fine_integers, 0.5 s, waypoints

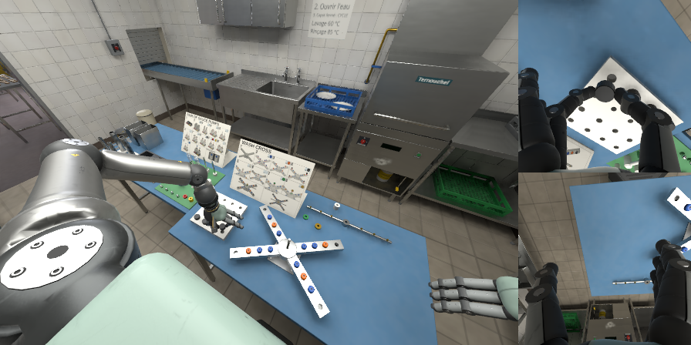R 396 -322 336, 0 0 -100, 0 100 0, 126, tips 0 -75 145, 23 74 147, 0 74 147, -23 74 147. L 386 389 77, 7 -8 -99, -59 80 -11, 22, tips 0 21 145, 23 -89 140, 0 -19 146, -23 -89 140. Base. Head 30 43. Camera 125 43 787, 63 37 -69, 50 -86 0
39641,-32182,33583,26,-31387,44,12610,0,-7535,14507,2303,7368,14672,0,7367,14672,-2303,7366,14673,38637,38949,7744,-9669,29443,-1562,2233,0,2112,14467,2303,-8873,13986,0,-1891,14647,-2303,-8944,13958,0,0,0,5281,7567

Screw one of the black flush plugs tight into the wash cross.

39677,-32253,33563,0,-31403,41,12610,0,-7529,14510,2303,7361,14675,0,7361,14675,-2303,7361,14675,45188,27720,10744,-12142,28523,-1538,809,0,1189,14192,2303,-8402,14266,0,-486,14178,-2303,-8345,14333,68,48,1,5281,7567
